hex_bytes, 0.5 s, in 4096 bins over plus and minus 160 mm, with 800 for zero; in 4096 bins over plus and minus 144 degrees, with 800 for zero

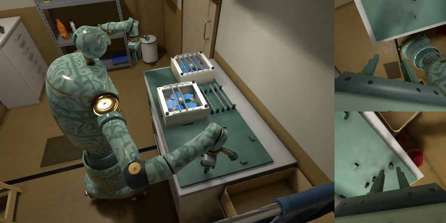R 143 755 390, 0 100 0, -26 0 -97, 32. L -226 665 1124, 0 100 0, -25 0 -97, 60. Base. Camera 1659, -3 73 68, 100 4 0

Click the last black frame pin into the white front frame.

7F68209BE800800807B47800800800800800800736800800800
